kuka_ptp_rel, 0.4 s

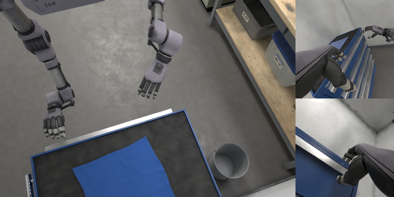R joints -13 -5 47 -4 80 -3, 352 -217 98, 97 1 -23, 23 0 97, 52, tips 15 13 124, 24 81 125, 5 80 126, -14 81 121, -35 81 109. L joints -35 23 137 49 -58 -32, 281 203 206, 8 -23 -97, -70 68 -21, 88, tips 15 5 125, 25 -98 126, 5 -98 125, -15 -99 122, -38 -96 106. Torso joints 654. Base. Camera 755 48 1188, -38 13 -91, 30 95 1

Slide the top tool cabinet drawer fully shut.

R: PTP_REL {A1 -4.91, A2 -0.10, A3 3.76, A4 -0.40, A5 1.18, A6 0.20}
R: GRIP(53.8)
L: PTP_REL {A1 0.15, A2 -0.03, A3 -0.04, A4 0.01, A5 -0.08, A6 0.01}
